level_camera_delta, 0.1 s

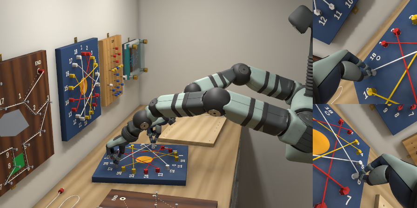R -18 611 1602, -6 100 2, -94 -7 34, 0, tips 9 36 104, 14 44 106, 6 37 59, -8 35 52. L -155 614 1407, -6 100 2, 98 7 -20, 0, tips 11 -34 104, 14 -43 105, 5 -36 59, -8 -34 53. Base. Camera 1482, 0 27 96, 100 1 0

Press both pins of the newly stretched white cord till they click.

R500515499500508498500t504502500i501495499m500500501r500500500 L500510500499500498501t502497499i500504499m500500501r500500501 B500500500
